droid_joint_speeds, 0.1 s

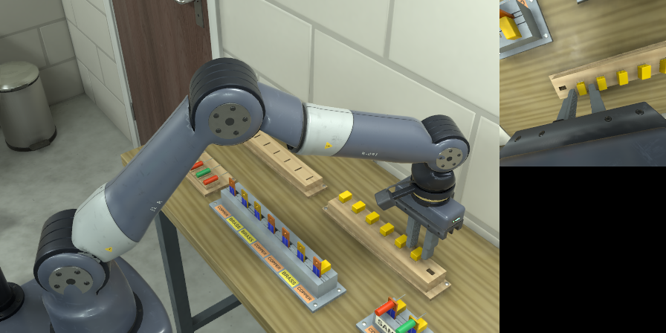R joints 32 50 54 0 76 -28, 550 -311 57, 0 0 -100, 8 100 0, 25. Torso joints 463. Base. Camera -112 -703 827, 47 62 -62, 77 -63 -4

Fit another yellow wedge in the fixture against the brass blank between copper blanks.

[0.00, 0.01, 0.06, 0.00, -0.07, 0.00, 0.77, 0.000, 0.000, 0.000, 0.00]
